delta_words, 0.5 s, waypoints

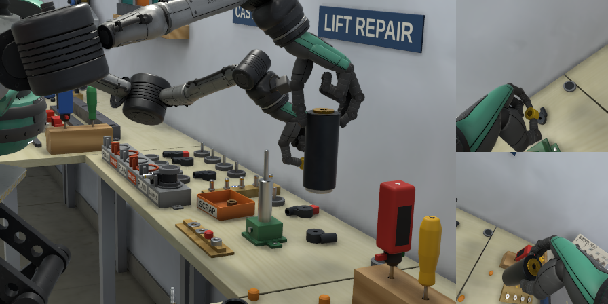R 149 210 1120, 1 100 -1, 98 -1 18, 44, tips 15 17 124, 23 76 125, 6 77 125, -10 43 56, -22 41 51. L 160 366 1413, 4 99 -9, -93 1 -36, 9, tips 17 -30 107, 18 -63 109, 7 -45 63, -10 -41 57, -22 -41 52. Camera 535, 0 23 97, 100 -2 0

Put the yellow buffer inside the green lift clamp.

R left 1 up 2 tipaway 0 close 15t501525494i499489498m500487496r500500500l501499501 L left 74 up 30 away 52 ccw 4 close 9t502480489i504520488m500500500r500498499l500499499
